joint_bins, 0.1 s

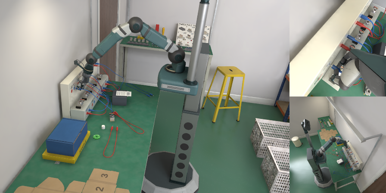R joints -19 51 86 28 112, 662 236 986, 22 67 -71, 12 -74 -66, 0, tips 20 35 106, 19 56 108, 6 46 62. Torso joints 769. Base. Camera -44 1718 1824, 15 -87 -47, -97 -21 8

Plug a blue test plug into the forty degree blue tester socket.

128 129 126 129 128 0 128 128 128 128 128 128 128 128 128 128 128 128 128
